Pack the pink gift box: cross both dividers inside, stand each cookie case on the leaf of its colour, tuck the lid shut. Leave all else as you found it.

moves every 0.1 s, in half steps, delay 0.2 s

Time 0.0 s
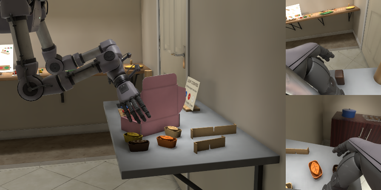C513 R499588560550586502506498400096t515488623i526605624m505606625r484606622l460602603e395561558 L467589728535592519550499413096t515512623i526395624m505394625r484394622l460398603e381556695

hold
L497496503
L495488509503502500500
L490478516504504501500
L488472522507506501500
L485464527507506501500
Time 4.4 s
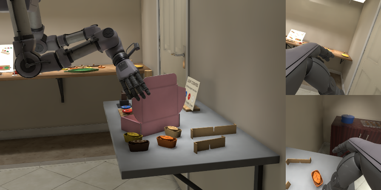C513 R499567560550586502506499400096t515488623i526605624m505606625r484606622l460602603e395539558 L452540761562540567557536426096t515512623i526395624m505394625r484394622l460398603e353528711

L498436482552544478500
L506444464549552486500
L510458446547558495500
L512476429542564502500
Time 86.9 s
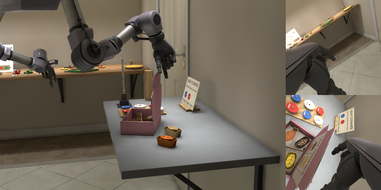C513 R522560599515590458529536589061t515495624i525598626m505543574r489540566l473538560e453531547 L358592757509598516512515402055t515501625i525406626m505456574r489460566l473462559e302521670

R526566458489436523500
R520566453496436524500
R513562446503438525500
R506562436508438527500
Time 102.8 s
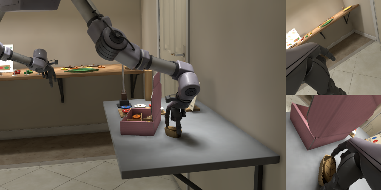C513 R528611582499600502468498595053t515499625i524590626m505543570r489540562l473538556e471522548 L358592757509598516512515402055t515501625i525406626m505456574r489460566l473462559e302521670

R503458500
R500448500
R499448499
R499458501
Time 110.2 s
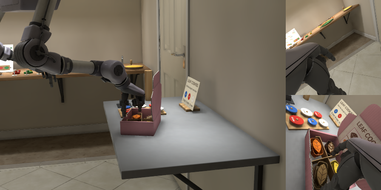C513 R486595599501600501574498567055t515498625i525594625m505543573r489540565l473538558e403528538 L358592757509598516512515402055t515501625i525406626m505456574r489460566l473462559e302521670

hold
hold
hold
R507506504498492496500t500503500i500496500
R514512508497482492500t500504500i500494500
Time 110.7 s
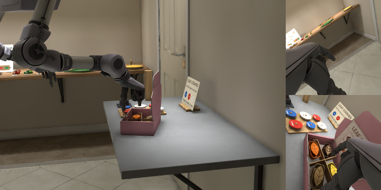C513 R486591599501600501574498568055t515498625i525594625m505543574r489540566l473538559e404527537 L358592757509598516512515402055t515501625i525406626m505456574r489460566l473462559e302521670

R524520515495470487500t500504500
R530526518494462483500t500504500i500495500
R530530518493460482500t500504500
R527532515491462483500t500504500
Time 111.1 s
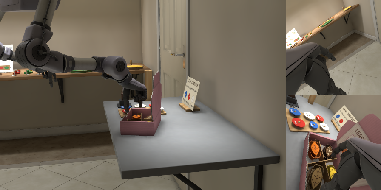C513 R490595602508600499562496578049t515502625i524588625m505543574r489540566l473538559e409529538 L358592757509598516512515402055t515501625i525406626m505456574r489460566l473462559e302521670

R517526511491470486500t500502500i500496500
R511520505493478490500t500503500i500495500m500500498r500500498l500500498
R503512503t500501500i500500501m500500501r500500501l500500501
Ri500502500m500500501r500500501l500500501
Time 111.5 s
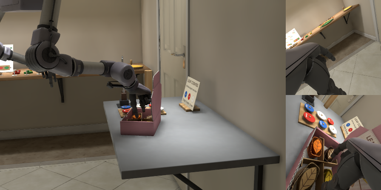C513 R495600604520598497540495592043t515506625i524584625m505543574r489540566l473538559e414532541 L359592757509598516512515402055t515501625i525406626m505456574r489460566l473462559e302521670

R500500500500500500500m500500501r500500501
R500500500
R500502500
R500512500
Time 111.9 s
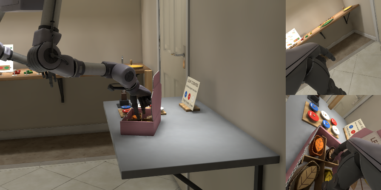C513 R496601604521598496537496593042t515507625i524585625m505543574r489540566l473538560e414532541 L358592757509598516512515402055t515501625i525406626m505456574r489460566l473462559e302521670

R500524500500498500500
R500532500
R500528500500498500500
R500518500500496500500
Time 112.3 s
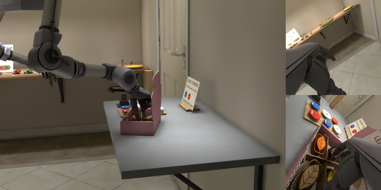C513 R496606604521598496537496593042t515507625i524585625m505543574r489540566l473538560e415532542 L358592757509598516512515402055t515501625i525406626m505456574r489460566l473462559e302521670

R501506499500492500500
R503500497500490500500
R504500496500490500500
R503500497500490500500
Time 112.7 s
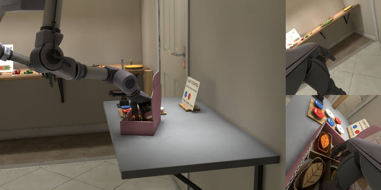C513 R496608604521598497532496595042t515507625i524585625m505543574r489540566l473538560e416532542 L358592757509598516512515402055t515501625i525406626m505456574r489460566l473462559e302521670

R503500497500490500500
hold
hold
hold
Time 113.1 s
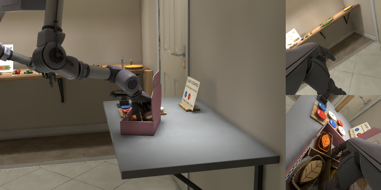C513 R497608604521598499526496596042t515507625i524585625m505543574r489540566l473538560e419532540 L358592757509598516512515402055t515501625i525406626m505456574r489460566l473462559e302521670

R499500499
R500500497500498500500
R500500497
hold
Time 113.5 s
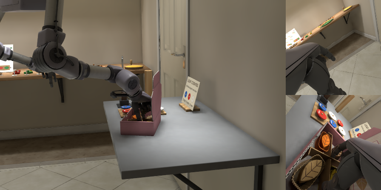C513 R497608603521598499526496597042t515507625i524585625m505543574r489540566l473538560e419532540 L358592757509598516512515402055t515501625i525406626m505456574r489460566l473462559e302521670

hold
hold
R501500499
hold
hold
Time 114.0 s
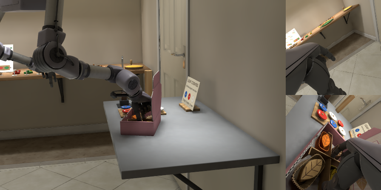C513 R497608603521598499525496597042t515507625i524585625m505543574r489540566l473538560e419532540 L358592757509598516512515402055t515501625i525406626m505456574r489460566l473462559e302521670

hold
R499498501500506500500
R500496503500510500500
R499488504
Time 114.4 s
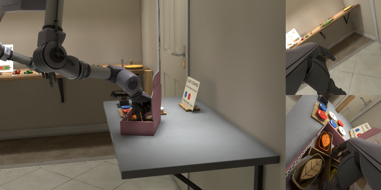C513 R497608603521598498527496596042t515507625i524585625m505543574r489540566l473538560e419532540 L359592757509598516512515402055t515501625i525406626m505456574r489460566l473462559e302521670

R500478503
R500466500
R501458499
R500462500
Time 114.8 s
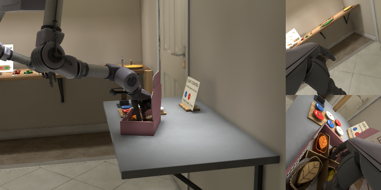C513 R497603604521598498530496595042t515507625i524585625m505543574r489540566l473538560e418531539 L358592757509598516512515402055t515501625i525406626m505456574r489460566l473462559e302521670

R500472500
R500486500
hold
hold
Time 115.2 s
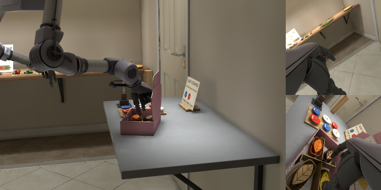C513 R497597604521598498530496595042t515507625i524585625m505543574r489540566l473538560e418530536 L358592757509598516512515402055t515501625i525406626m505456574r489460566l473462559e302521670

hold
R492486512507498513500
R481468523516496527500
R471446539524490539500
R460436550528486549500
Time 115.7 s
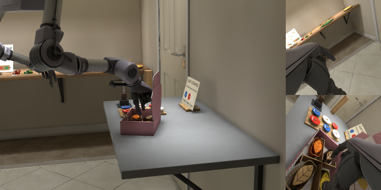C513 R495596605516599501529494595042t515507625i524585625m505543574r489540566l473538560e421529534 L358592757509598516512515402055t515501625i525406626m505456574r489460566l473462559e302521670

R463442548528488557500
R470452540525490560500
R482466527520492549500
R486476520515494536500
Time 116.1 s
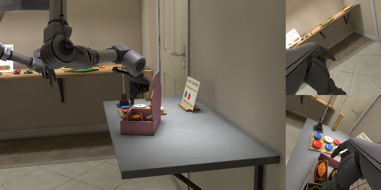C513 R486584615480596519525486596042t515507625i524585625m505543574r489540566l473538560e435526528 L358592757509598516512515402055t515501625i525406626m505456574r489460566l473462559e302521670

R492486512509496522500
hold
hold
hold
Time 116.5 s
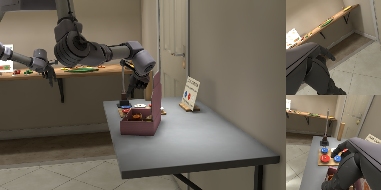C513 R483579619458587526525483595042t515507625i524585625m505543574r489540566l473538560e442525529 L358592757509598516512515402055t515501625i525406626m505456574r489460566l473462559e302521670

hold
B499501494
B499502484
B498504472
B497505461
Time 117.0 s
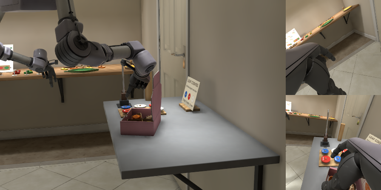C513 R483579618459587527526483595042t515507625i524585625m505543574r489540566l473538560e440525528 L360592757510598516511515402055t515501625i525406626m505456574r489460566l473462559e303521672

B495507449
B495508440
B494509433
B494510428
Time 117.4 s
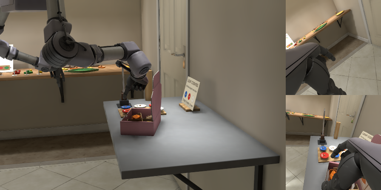C513 R481579606462587532538483591042t515507625i524585625m505543574r489540566l473538560e425525521 L375592760511598515499515401055t515501625i525406626m505456574r489460566l473462559e309521683

B494511423
B494511420
B494511420
B493511421
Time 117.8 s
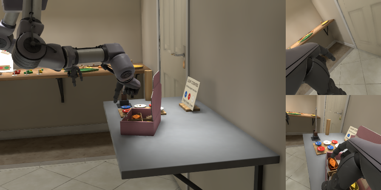C513 R473579587470587539556483581042t515507625i524585625m505543574r489540566l473538560e399524516 L403592760514598512478515404055t515501625i525406626m505456574r489460566l473462559e322521700

B493511423
B494510429
B495509435
B496508442
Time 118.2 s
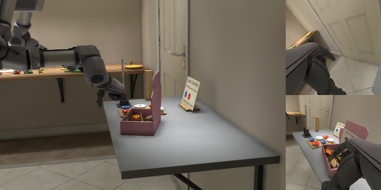C513 R460579570480587545573483566042t515507625i524585625m505543574r489540566l473538560e373524517 L431592754516598509456515411055t515501625i525406626m505456574r489460566l473462559e339521713

B496506450
B497505461
B498504473
R500500500 B499502485
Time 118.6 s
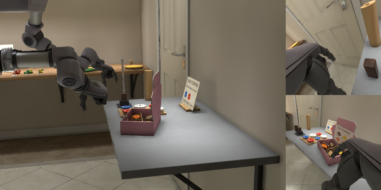C513 R449579559487587548583483553042t515507625i524585625m505543574r489540566l473538560e356525521 L451592745518598506442515420055t515501625i525406626m505456574r489460566l473462559e351521720

hold
hold
hold
hold
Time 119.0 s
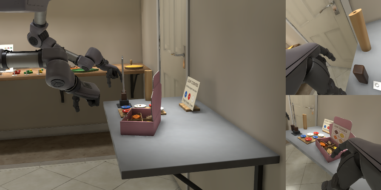C513 R446579557489587548585483550042t515507625i524585625m505543574r489540566l473538560e353524522 L455592743518598505439515422055t515501625i525406626m505456574r489460566l473462559e354521721

hold
hold
R503500503t500501500i500496500 L517478500500508500500t501498500i500502500
R507500507t499505500i499493500 L537452499499518501500t500494500i499505500
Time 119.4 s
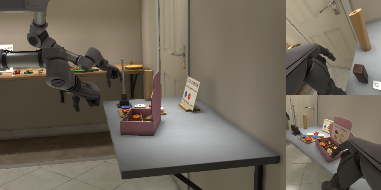C513 R446579557489587548585483550042t515507625i524585625m505543574r489540566l473538560e353524522 L455592743518598505439515422055t515501625i525406626m505456574r489460566l473462559e354521721

R510498512499500499500t500508500i499490500 L554428499499528501500t500491500i499509500
R510498512t500510500i499489500 L562416493500534500500t500489500i499510500
R510498512497502497500t500509500i499489500 L568406484501538499500t500499500i500500499
R513496515493502496500t500508500i499490500 L569406477503538497500t500490500i499509500m500500499r500500499l500500499
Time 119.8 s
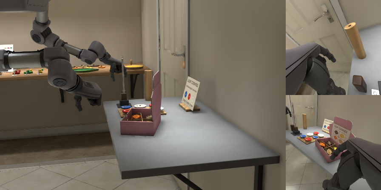C513 R448579559490587548585483550030t515514625i523575625m505543574r489540566l473538560e354526524 L465578742518598501426514434043t515493625i524415626m505456574r489460566l473462559e358514732

R515496519491500495500t500508500i500496500 L569406469506538497500t500501500i500501500m500500501r500500501l500501500
R516496521490500493500t500502500 L567406462507536496500t500498500i499505500l500500501
R519494521488502492500t500508498i499490497m500500499r500500499l500500499 L564408450511536494500t500499500m500500501r500500501l500500501
R517494522487502490500t500501500i500499500m500501500r500499500l500499500 L561412442513538493500t501488499i499514498m500500498r500500498l500499499
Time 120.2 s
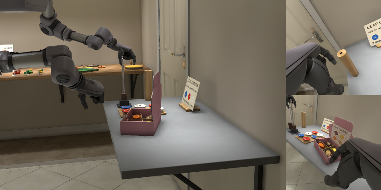C513 R451579562493590543585482550018t515523625i522567625m505543574r489540566l473538560e354530532 L479559736520598500412518457037t515490625i524419626m505456574r489460566l473463559e368505744

R517494522487502490500t500504500i500500501m500500501r500499500 L556420432513538493500t500502500i500501500m500500499r500500499l500500499
R519494524487502488500t501508499i500496499m500500499r500500499l500500499 L555424425510536493500t500501500
R522494524488502489500t500500501i500501500m500499500r500501500l500501500 L550430415510536493500t500502500i501495501m500500501r500500501
R520494525490502490500t499500500 L547436407510538493500t500499500i500497500l500500501
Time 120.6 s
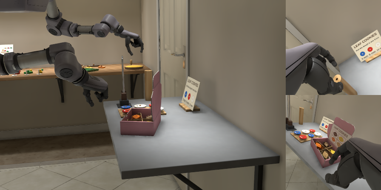C513 R455577566501594535584481551011t515527624i522564625m505544574r489539566l473537559e355535543 L491542722525597502405525483032t515487625i523423625m505456573r489460565l473462559e377510741

R523494525m500500501r500500501l500500501 L543446400508538494500
R522496524497502497500t500499500i500502501 L539454396506538497500
R525498523500500500500 L534462389501540499500
R522498524503500503500 L530472390500540500500
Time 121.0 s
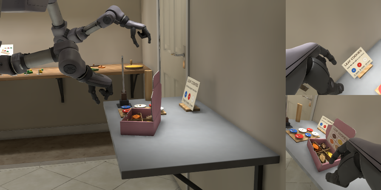C513 R460576572506595530584479550012t515527624i522565625m505543574r489540566l473538560e358538555 L500530701530596500405529511033t515486625i523421625m505456574r489460566l473462560e392528719

R523498522509500505500 L526484389497540500500
R523500522512498508500 L524492385492540500500
R525500521513498510500 L520504384487540502500
R522500521513498510500 L517512384486540503500
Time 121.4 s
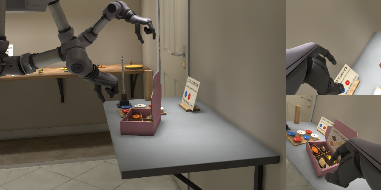C513 R464576576502594534584480550013t515527624i522566626m505543575r489540566l473538560e365539560 L506526677528595489412530537033t515486625i523420625m505456574r489460566l473462560e407535695

R520502519513498510500 L514522386483540503500
R520502517513498510500 L513530391482540502500
R520504519512500508500 L510540394482540499500
R519506518509500508500 L510550394480540498500
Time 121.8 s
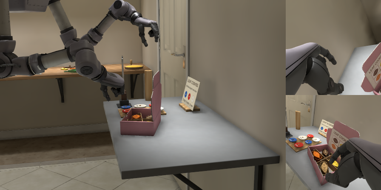C513 R469576581495590543585481550013t515527624i522566626m505543575r489540566l473538560e372540561 L509529652521594472426534558033t515486625i523420625m505456574r489460566l473462560e414534677

R514508514506500506500 L508558399480538495500
R513508512504500504500 L508566402480538492500
R510508510 L506572409481536491500
R509508508501500501500 L507572421486530489500
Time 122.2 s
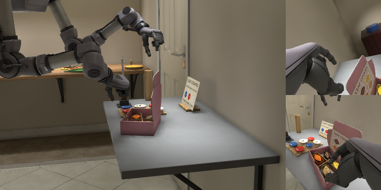C513 R472578584491588547586483549013t515527624i522566626m505543575r489540566l473538560e378540562 L511541629513588454446545571033t515486625i523420625m505456574r489460566l473462560e416533668

R507508507 L504566438491524489500
R504506504 L502550458494518492500
L500530480497510494500
L500512494
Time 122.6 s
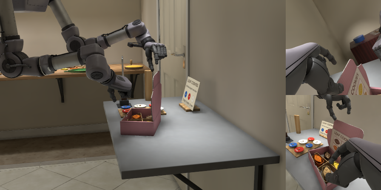C513 R473579586490587548586483549013t515527624i522566626m505543575r489540566l473538560e379540564 L511553615510583445464554576033t515486625i523420625m505456574r489460566l473462560e420531664

hold
hold
R506528525 L503512497
R512556551 L504524493
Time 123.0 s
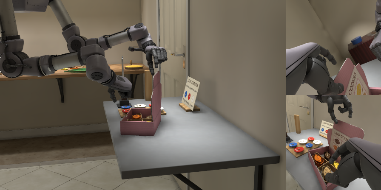C513 R473579586490587548586483549013t515527624i522566626m505543575r489540566l473538560e379540564 L511554614510583445466555576033t515486625i523420625m505456574r489460566l473462560e421530663

R516570568 L504530490
R516566562500500500500 L505528489
R512562551 L504530484
R508558541 L504532487
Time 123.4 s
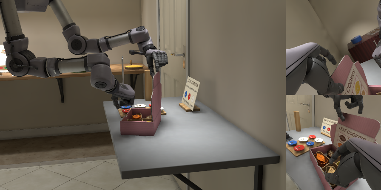C513 R476592597490587548586483549013t515527624i522566626m505543575r489540566l473538560e384539574 L512560612510583445466555576033t515486625i523420625m505456574r489460566l473462560e422530663

R503550523 L504534487
R497544509500500500500 L502534486
R496534499 L498530487500498492500
R496526496 L490530490495498482500
